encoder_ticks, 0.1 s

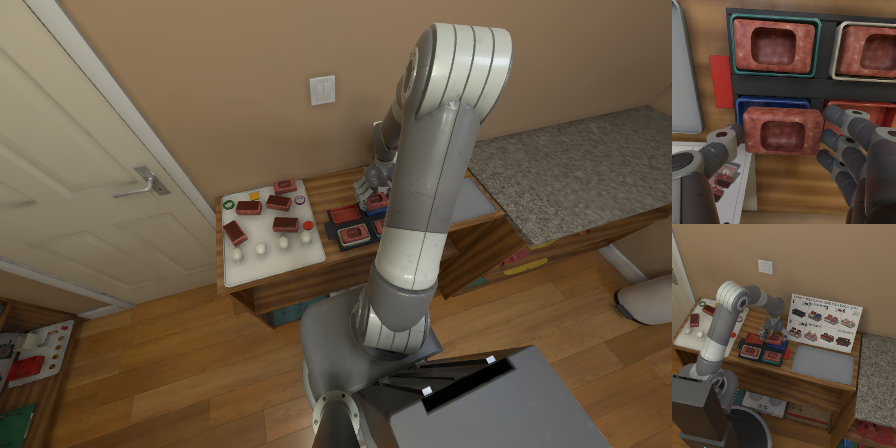R joints 31 27 5 114 -16 46 -121, 496 -212 90, 0 0 -100, 6 100 0, 90, tips 0 -59 176, 30 54 178, 0 54 178, -30 54 178. Torso joints 793. Base. Camera 6 132 789, 51 -19 -84, -34 -94 0
2396,2350,2110,3350,1870,2570,667,90,0,-59,176,30,54,178,0,54,178,-30,54,178,793,0,0,2048

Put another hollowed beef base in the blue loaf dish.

2405,2372,2107,3338,1869,2555,662,75,0,-49,176,30,48,178,0,50,178,-30,48,178,793,0,0,2048
